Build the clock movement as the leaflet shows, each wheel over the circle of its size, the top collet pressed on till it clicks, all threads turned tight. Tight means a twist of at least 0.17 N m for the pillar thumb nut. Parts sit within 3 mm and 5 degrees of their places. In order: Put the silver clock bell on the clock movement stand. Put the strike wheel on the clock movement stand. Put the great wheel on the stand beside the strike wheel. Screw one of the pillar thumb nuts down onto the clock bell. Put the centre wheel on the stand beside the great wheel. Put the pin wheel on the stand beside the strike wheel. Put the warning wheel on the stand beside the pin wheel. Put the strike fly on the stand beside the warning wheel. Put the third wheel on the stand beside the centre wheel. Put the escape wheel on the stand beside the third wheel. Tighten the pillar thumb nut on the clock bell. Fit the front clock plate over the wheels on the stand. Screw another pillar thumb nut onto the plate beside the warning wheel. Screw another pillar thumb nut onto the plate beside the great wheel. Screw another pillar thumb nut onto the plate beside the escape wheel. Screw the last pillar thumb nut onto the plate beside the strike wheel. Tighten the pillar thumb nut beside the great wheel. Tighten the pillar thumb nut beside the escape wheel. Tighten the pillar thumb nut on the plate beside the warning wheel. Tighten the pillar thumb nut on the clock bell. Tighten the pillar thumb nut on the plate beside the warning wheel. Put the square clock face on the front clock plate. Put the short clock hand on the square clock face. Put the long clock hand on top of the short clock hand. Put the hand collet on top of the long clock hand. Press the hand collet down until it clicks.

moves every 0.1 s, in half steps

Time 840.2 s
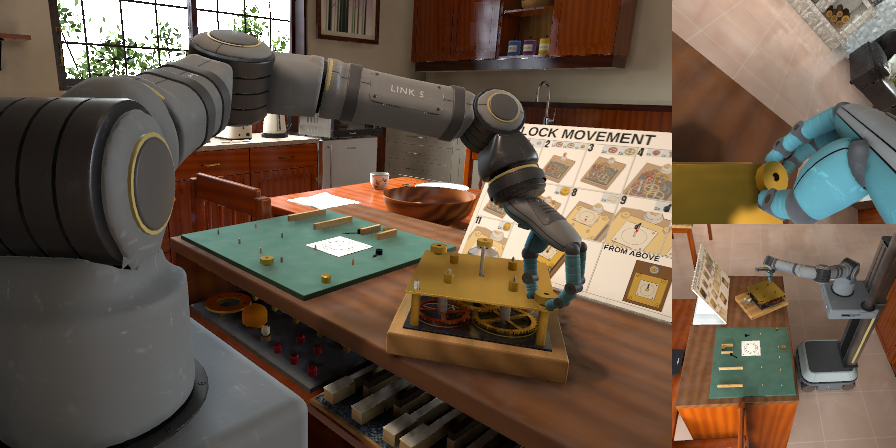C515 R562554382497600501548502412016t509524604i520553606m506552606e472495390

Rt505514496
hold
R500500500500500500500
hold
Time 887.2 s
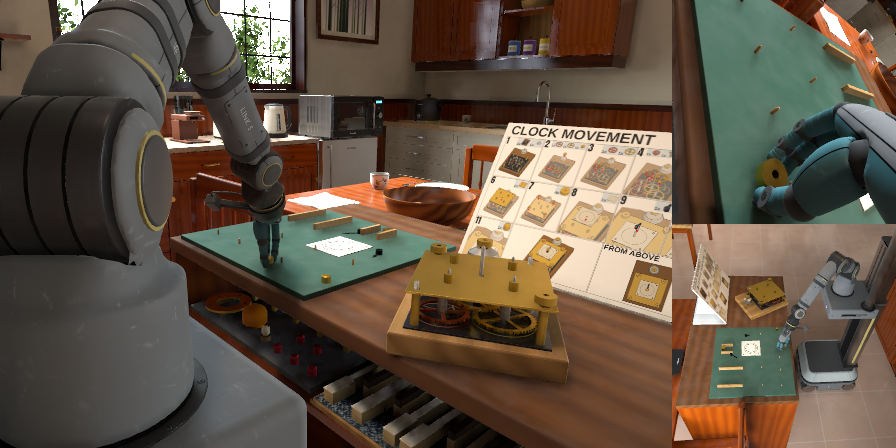C515 R470573466500600500512500599020t513523605i520556605m505554605e459475382

Rt500503499i500499500m500499500
Rt500510497i500497499m500497498
Rt501517495i499495498m500495497
Rt501517495i499493498m500493497
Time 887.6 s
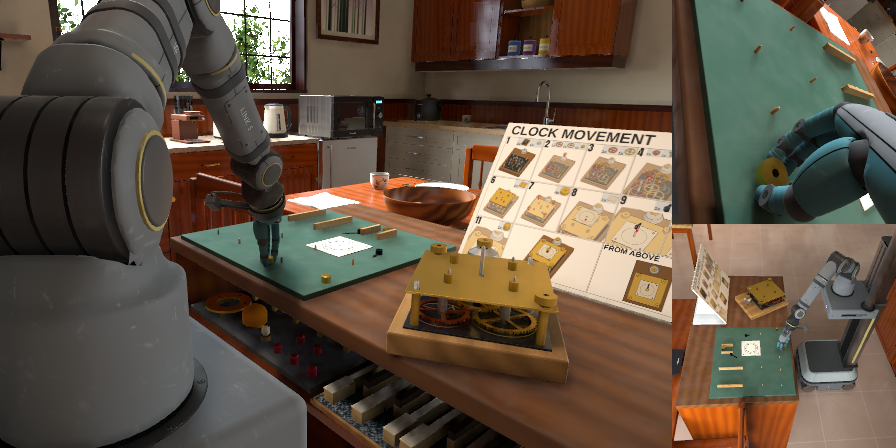C515 R470573466500600500512500599017t513525604i520556605m505554605e459475382

Ri499492498m500492497
hold
hold
R500480500
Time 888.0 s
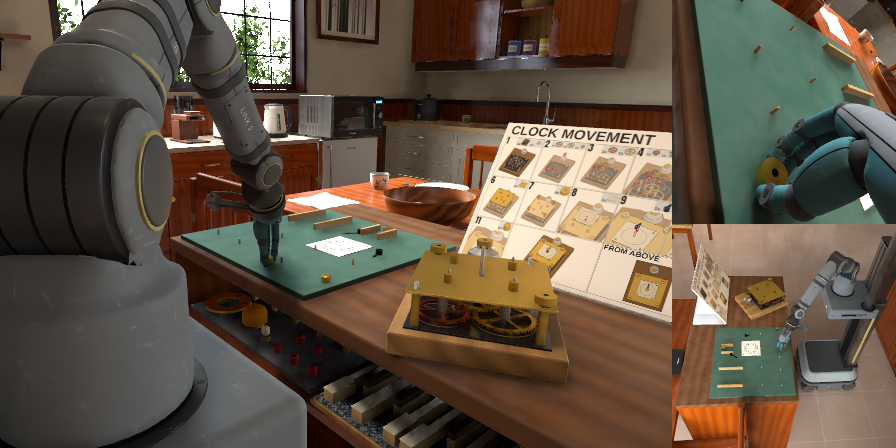C515 R470573466500600500512500599017t513525604i520555605m506553605e459475382

R505460497500498500500
R521436481500496500500
R544422460500492500500
R574424433500488500500
